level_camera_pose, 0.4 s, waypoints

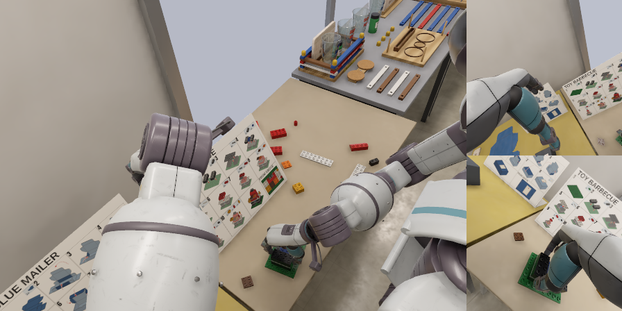R 25 995 479, -3 100 1, -89 -3 45, 41, tips 21 15 153, 21 96 154, 9 55 79. L -195 547 408, 0 100 0, 77 0 -64, 119, tips 22 14 152, 30 -130 154, 6 -130 154. Base. Camera 1052, -9 74 67, 99 12 0
R506749370497600501411497545041t500500500i500500500m500500500 L451637352500600500577500436119t500500500i500500500m500500500 B500500500

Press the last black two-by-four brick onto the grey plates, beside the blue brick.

R506747370497600501411497545049t500494500i500509500m500499506
